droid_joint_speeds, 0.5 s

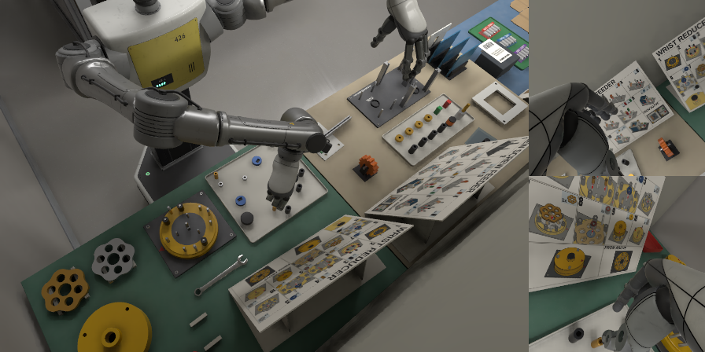R joints 112 18 -103 68 -89 91 -56, 643 38 110, 0 0 -100, 55 -84 0, 16, tips 15 28 134, 16 73 136, 7 47 80, -11 44 71. L joints 80 83 -34 110 88 -98 46, 591 382 405, 0 0 -100, -100 0 0, 104, tips 9 10 133, 25 -112 135, 7 -113 135, -11 -113 131. Torso joints 646. Base. Camera 915 -279 1025, -35 31 -88, 60 80 4

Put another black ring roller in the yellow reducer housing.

[-0.13, -0.19, -0.04, -0.18, -0.05, -0.05, 0.06, 0.85, 0.000, 0.000, 0.000, 0.000, 0.000, 0.000, 0.000, 0.000, 0.000, 0.000, 0.000, 0.000, 0.00, 0.00, 0.00, 0.00, 0.00, 0.00, 0.00, 0.00, 0.000, 0.000, 0.000, 0.000, 0.000, 0.000, 0.000, 0.000, 0.000, 0.000, 0.000, 0.000, 0.000, 0.000, 0.000, 0.000]
